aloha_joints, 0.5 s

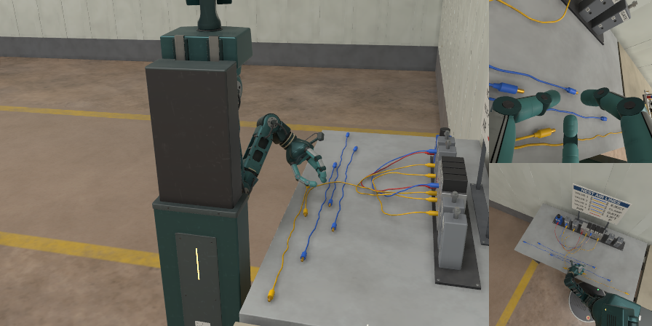R joints 19 0 134 -40 -101 130, 256 -259 112, -51 -68 -53, -85 32 42, 30, tips 0 -23 152, 20 12 152, -20 12 153. Torso joints 663. Base. Camera -1319 -496 874, 87 27 -40, 28 -96 -4
[0.329, 0.002, 2.339, -0.707, -1.768, 2.275, 0.20, 0.000, -0.023, 0.152, 0.020, 0.012, 0.152, -0.020, 0.012, 0.153, 0.663, 0.000, 0.000, 0.000]

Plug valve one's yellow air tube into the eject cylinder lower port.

[0.137, 0.009, 2.160, -0.841, -1.867, 2.651, 0.20, 0.000, -0.023, 0.152, 0.021, 0.011, 0.153, -0.020, 0.011, 0.152, 0.663, 0.000, 0.000, 0.000]
